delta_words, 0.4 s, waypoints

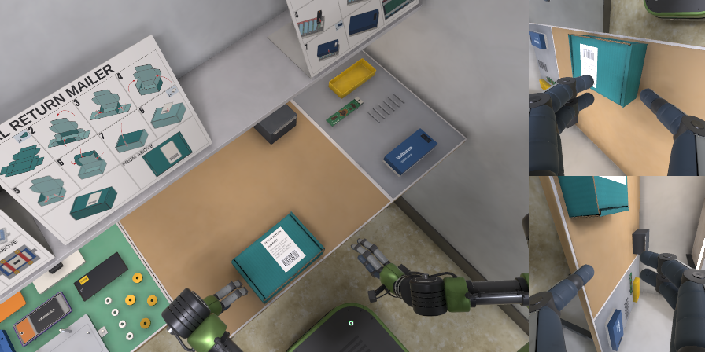R 222 1119 263, -58 41 71, -26 -91 32, 53, tips 0 -35 145, 12 34 147, -12 35 147. L -121 1073 139, 50 77 41, -59 64 -48, 53, tips 0 36 146, 12 -34 147, -12 -34 147. Base. Camera 2052, -4 91 41, 100 4 0

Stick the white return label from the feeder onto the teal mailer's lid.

R away 1 tipaway 0 open 1t500500500i500501499m500500500 L left 1 away 1 tipaway 0 open 1t500501500i500500500m500499500 B500500500
